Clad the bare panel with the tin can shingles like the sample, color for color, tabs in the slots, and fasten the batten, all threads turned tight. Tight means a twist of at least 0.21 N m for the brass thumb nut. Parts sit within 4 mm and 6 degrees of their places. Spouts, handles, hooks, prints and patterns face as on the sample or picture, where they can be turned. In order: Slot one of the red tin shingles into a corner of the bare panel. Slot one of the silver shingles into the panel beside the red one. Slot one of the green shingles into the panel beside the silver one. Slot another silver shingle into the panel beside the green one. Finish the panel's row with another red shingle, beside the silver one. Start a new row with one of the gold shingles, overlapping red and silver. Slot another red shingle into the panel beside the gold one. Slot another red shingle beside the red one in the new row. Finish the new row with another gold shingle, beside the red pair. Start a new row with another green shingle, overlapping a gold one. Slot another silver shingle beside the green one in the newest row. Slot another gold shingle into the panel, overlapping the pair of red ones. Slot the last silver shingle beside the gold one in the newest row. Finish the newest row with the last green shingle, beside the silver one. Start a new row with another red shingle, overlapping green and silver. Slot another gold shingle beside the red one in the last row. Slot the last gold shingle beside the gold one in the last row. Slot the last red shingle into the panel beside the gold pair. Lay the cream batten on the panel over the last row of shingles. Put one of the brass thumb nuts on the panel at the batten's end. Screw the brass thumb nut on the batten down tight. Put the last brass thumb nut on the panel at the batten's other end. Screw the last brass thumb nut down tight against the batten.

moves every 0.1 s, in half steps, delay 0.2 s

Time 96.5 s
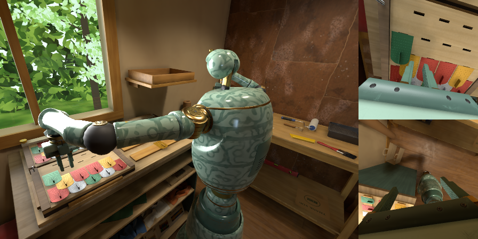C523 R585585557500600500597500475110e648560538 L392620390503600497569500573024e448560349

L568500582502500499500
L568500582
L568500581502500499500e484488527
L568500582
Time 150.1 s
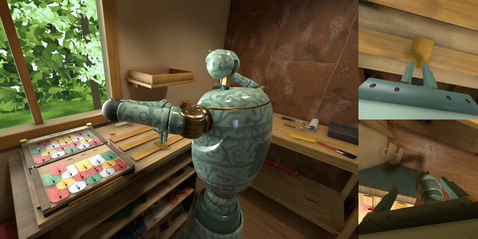C523 R585585557499600500597500475110e648560538 L482626457500600500569500572024e437559403

L502526499
L502516499
L502508499
hold
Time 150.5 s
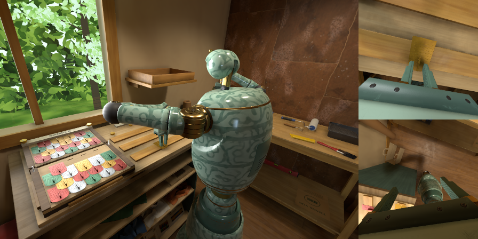C523 R585585557499600500597500475110e648560538 L483631457500600500569500572024e437562403

hold
L500498500502500499476
hold
L499500498500500500500
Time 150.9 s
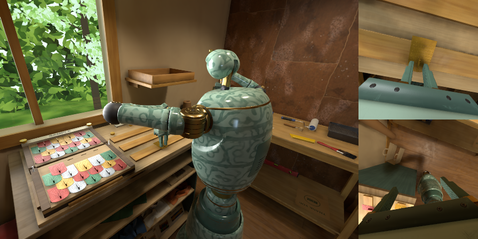C523 R585585557499600500597500475110e648560538 L483632457500600500569500572022e437562403

hold
L499496498
L499480498
L497460497
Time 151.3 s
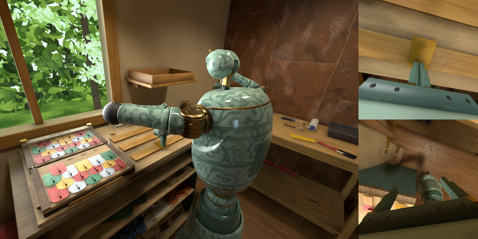C523 R585585557499600500597500475110e648560538 L483631457500600500569500572003e437562403

L479442488
L456434475
L433454459497500499500
L419480449
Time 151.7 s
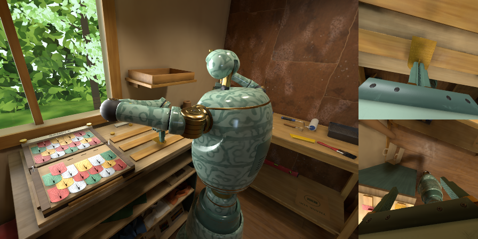C523 R585585557499600500597500475110e648560538 L478620454500600500569500572003e437555395

L414496445
L411500444
L412500446498500501500e518498418
L409500444
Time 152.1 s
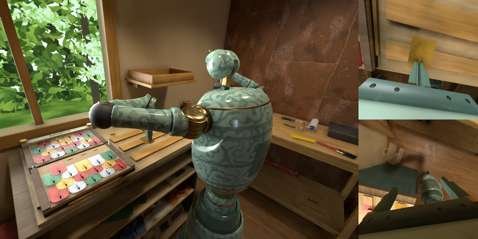C523 R585585557499600500597500475110e648560538 L459617443501600500569499572003e439555374

L409502444498500501500
L409504444
L409500444498500501500
L411500444
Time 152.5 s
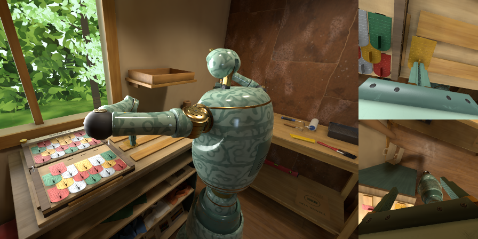C523 R585585557499600500597500475110e649559538 L439617431502600500569499572003e443556359

L411502444498498501500
L409502444
L407500445496500501500
L410500446
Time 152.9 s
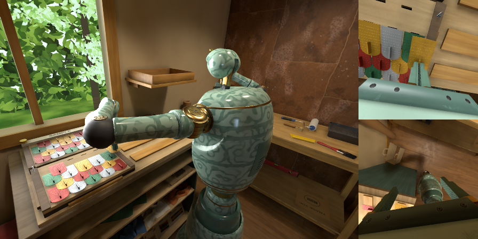C523 R585585557499600500597501475110e649559538 L420617418503600499569498573003e447558353

L409500444
L409500444498500501500
L410500446
L417502450496500501500e484490529
